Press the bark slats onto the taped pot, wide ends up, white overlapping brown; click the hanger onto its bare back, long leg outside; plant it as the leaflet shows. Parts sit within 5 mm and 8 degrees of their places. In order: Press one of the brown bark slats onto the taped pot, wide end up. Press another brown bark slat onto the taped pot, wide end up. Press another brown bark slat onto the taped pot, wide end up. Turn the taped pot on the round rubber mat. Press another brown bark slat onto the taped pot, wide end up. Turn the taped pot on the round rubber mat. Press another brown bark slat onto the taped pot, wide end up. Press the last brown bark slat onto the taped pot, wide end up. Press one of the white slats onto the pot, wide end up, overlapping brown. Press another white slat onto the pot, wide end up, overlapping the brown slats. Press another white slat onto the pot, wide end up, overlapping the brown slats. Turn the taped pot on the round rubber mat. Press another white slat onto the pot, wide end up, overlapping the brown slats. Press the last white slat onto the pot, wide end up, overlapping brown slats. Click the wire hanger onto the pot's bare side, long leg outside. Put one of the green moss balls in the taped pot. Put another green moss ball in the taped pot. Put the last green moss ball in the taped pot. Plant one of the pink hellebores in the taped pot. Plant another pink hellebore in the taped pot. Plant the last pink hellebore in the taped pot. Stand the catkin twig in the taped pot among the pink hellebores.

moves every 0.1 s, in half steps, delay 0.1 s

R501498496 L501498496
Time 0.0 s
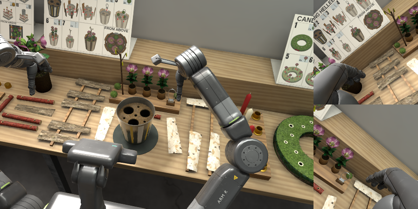C546 R533659427500600500516500599096t515488623i521606624m504606625r487607622l472604602e575652352 L412652418500600500484500401096t515512623i521394624m504394625r487393622l472396602e359655361

R501492496 L501492496
R500482494e498490499 L500482494e504498512
R498466493502500501500e494478498 L501468492502500501500e506490517
R499454491e494464493 L501456492e507478515
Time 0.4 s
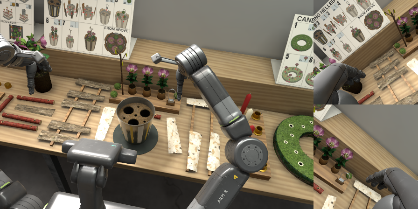C546 R533657426500600500516500599096t515488623i521606624m504606625r487607622l472604602e574652352 L412650418500600500484500401096t515512623i521394624m504394625r487393622l472396602e360655361

R500448494e490456492 L501448492502500501500e508468512
R501440496e486448492 L501440496e514458509
R501440498501500498500e483448494 L501438498e515456510
R503446499e486450491 L500446500e513458505
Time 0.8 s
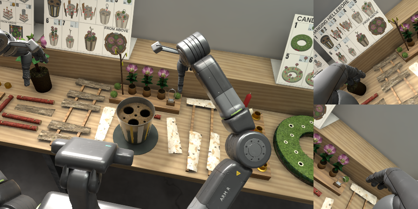C546 R533646425500600501516499599096t515488623i521606624m504606625r487607622l472604602e572642351 L411639417500600501484501401096t515512623i521394624m504394625r487393622l472396602e361649364

R503452499e488452491 L503450499e510460502
R503460499e492458493 L503458499e506464500
R501456498e492458493 L503456499e506464500
R501454498e492454493 L501454498e506462500
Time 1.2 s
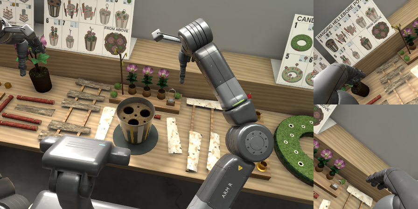C546 R533637426500600501516499599096t515488623i521606624m504606625r487607622l472604602e570633349 L411629417500600501484501401096t515512623i521394624m504394625r487393622l472396602e364640364

R503454499e492454493 L501454498e506460500
R503454499e492452493 L503452499e508460501
R500452500e489452494 L503450499e511460504
R502456501e491456495 L503454499e509462504
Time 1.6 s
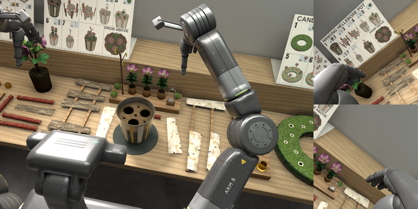C546 R533627426501600501516499599096t515488623i521606624m504606625r487607622l472604602e568623347 L412620417500600501484501401096t515512623i521394624m504394625r487393622l472396602e365632365

R503456499499500502500e493458495 L502456501e507464503
R503458499e493458495 L502458501e509464505
R501456498e493456497 L503458499498500499500e511466506
R500462500e494460498 L503460499e512468509
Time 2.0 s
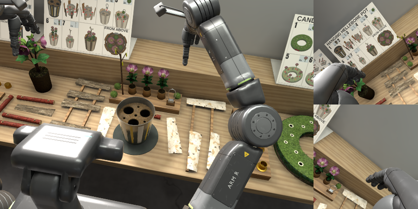C546 R533619426500600500517500599096t515488623i521606624m504606625r487607622l472604602e566614346 L412611418500600501484501401096t515512623i521394624m504394625r487393622l472396602e367624365

R502468501e499464497 L503466499e507474509
R503478499e501474498 L502478501e505484508
R503490499500500500500e502488501 Le504494506
hold
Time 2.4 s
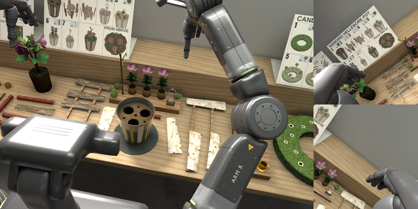C546 R533613427500600500516500599096t515488623i521606624m504606625r487607622l472604602e566606346 L412606418500600500483500401096t515512623i521394624m504394625r487393622l472396602e368619367

hold
hold
hold
hold
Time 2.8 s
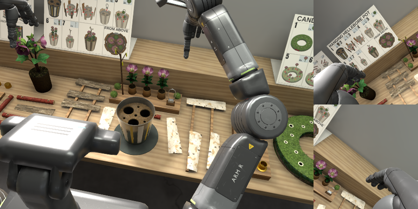C546 R533614427500600500516500599096t515488623i521606624m504606625r487607622l472604602e566606346 L412606419500600500484500401096t515512623i521394624m504394625r487393622l472396602e369619367

Lm500501500
Li498500500m500515500r500508501l500501501
Li496500500m500547485r500538496l502520507
Li495500500m501555465r502563471l505552499
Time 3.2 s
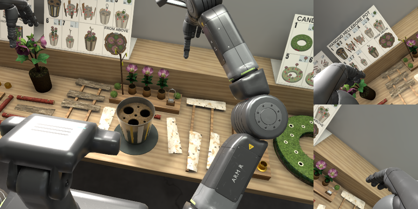C546 R533613427500600500516500599096t515488623i521606624m504606625r487607622l472604602e566606346 L412606418500600500484500401096t515512623i520394624m504403625r487398622l472397603e369619367

Lm502543453r502555450l507563472
Li498500500m502519463r502528451l505543452
Lr501506472
Ll500500481
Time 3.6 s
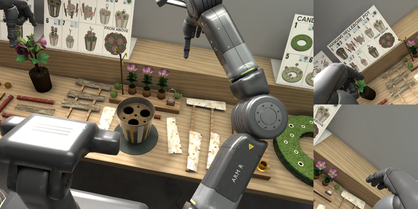C546 R533613427500600500516500599096t515488623i521606624m504606625r487607622l472604602e566606346 L412606418500600500484500401071t515512623i516396624m506456577r489460572l479463571e369619367

Lr500499497
R503504493502498501500 L500504500t500495501i499505501r500499498l501500498
R506514485502496505500 L502516505503504497500t500489501i500511501e485512494
R513532473503492510500 L504538512507510494500t500488501i500511501
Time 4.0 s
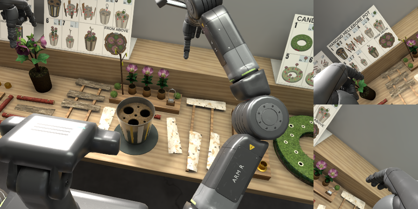C546 R533614426500600501516499599096t515488623i521606624m504606625r487607622l472604602e566607346 L412607419500600500483500401067t515510624i515398625m506457575r490459567l479461561e369620367

R519552460507488515500 L505564521511514489500t500489499i500512496
R526572448510484519500 L504584529511518487500t500490494i500513488
R530586439510482523500 L505598536514520486500t500488487i501514483
R529592434510480525500 L507604539514522486500t501487489i500507494
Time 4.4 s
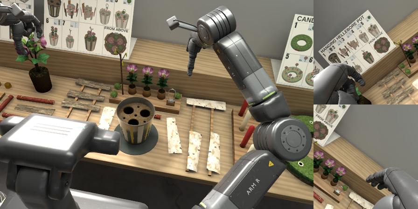C546 R537626419489599505507495600096t515488623i521606624m504606625r487607622l472604602e581616339 L413621425508599507473509404042t515494621i515417618m506457575r490460566l479461560e361630365

R528594433512478526500 L505608538512520485500t500486496i500510499m500500498r500500498l500500498
R527588435510478525500 L504608540511518487500t500498495i500500497m500500499r500501500l500500499e464562465
R525580441509480523500 L504608540510516491500t499497497i500503498r500500499e473548470
R520564454508484518500 L506608541506512496500t501490494i502508496m500500498r500500498l500499498
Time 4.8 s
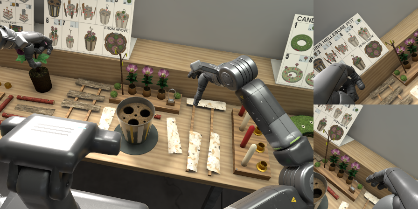C546 R542645406471595510494488599096t515488623i521606624m504606625r487607622l472604602e598634322 L414643433518597513462519410026t516482612i516425611m506457573r490460565l479461559e353645359

R515548467506490513500 L505610543503508499500t500502497i500498499m500500501r500500501l500500501
R509526482503494508500 L507608543499504502500t500497500i500504497m500500499r500500499l500500499
R504510491 L510610542495498507500t500508498i499492498m500500502r500500502l500500501
L511610543489492511500t500505499
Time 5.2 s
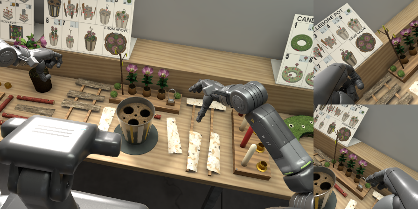C546 R544653400463592511488483598096t515488623i521606624m504606625r487607622l472604602e604642310 L416666442519597513457520412023t516480609i516427608m506457573r490460565l478461559e352653357

L512610541486486514500l501500501
L512608541482480513500
L511608538483476511500
R501498498 L511608538483476504500e545528532
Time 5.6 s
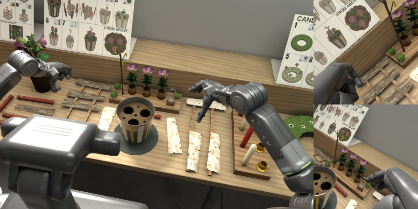C546 R544653400463592511488484598096t515488623i521606624m504606625r487607622l472604602e604643309 L418688451510599503466506406031t516485607i516421607m506457574r490460566l479461559e359660363

L511610538488478498500e542532525
L509604538493482491500
L507596533497486486500
L503576527499490485500
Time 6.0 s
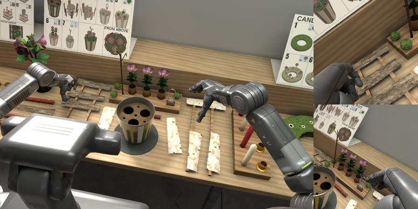C546 R544653400463592511488484598096t515488623i521606624m504606625r487607622l472604602e604642309 L420711458512599496479499402031t516485607i516421607m506457574r490460566l479461559e367666369

L502552518501494487500
L501530509501496492500
L501510503
hold
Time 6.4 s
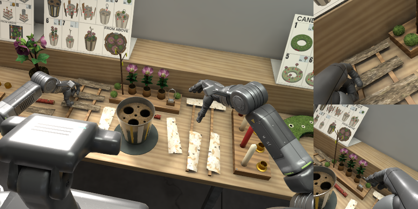C546 R544653400463592511488484598096t515488623i521606624m504606625r487607622l472604602e604642309 L421721462520598496483500402031t516485607i516421607m506457574r490460566l479461559e371672369

hold
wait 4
R497496497 L499494497
hold
hold
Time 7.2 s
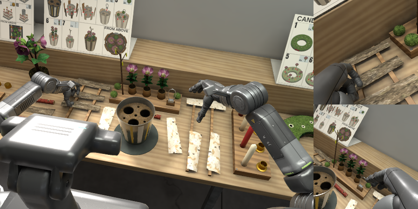C546 R544653400463592511488484598096t515488623i521606624m504606625r487607622l472604602e604642309 L421721462520598496483500401031t516485607i516421607m506457574r490460566l479461559e371673369

hold
L499504497
L500512500
L500522500
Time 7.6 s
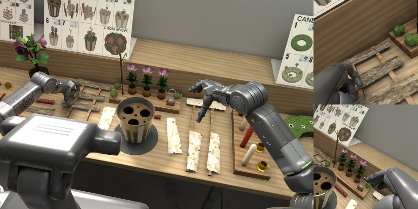C546 R544653400463592511488484598096t515488623i521606624m504606625r487607622l472604602e604642309 L421721462520598496483500401031t516485607i516421607m506457574r490460566l479461559e371673369

L500528500
L501532498
L501530498
L501524498
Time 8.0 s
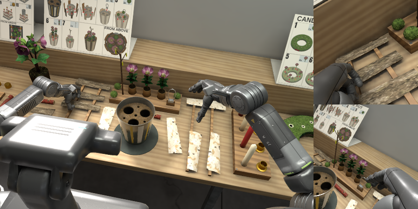C546 R544653400463592511488484598096t515488623i521606624m504606625r487607622l472604602e604642309 L421727462520598496483500401031t516485607i516421607m506457574r490460566l479461559e373675369

L501518498
L500510500
L499506497
L499502497
